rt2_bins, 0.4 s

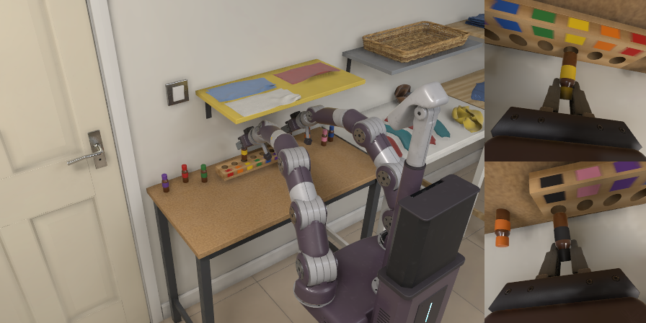R 699 -198 107, 77 1 -63, -1 100 1, 23. L 699 33 106, 77 0 -64, 0 100 1, 23. Base. Camera -606 872 1027, 71 -45 -54, -55 -84 -2

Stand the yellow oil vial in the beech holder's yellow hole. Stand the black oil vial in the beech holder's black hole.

0 128 128 127 128 128 128 202 130 128 126 128 128 128 203 128 128 128
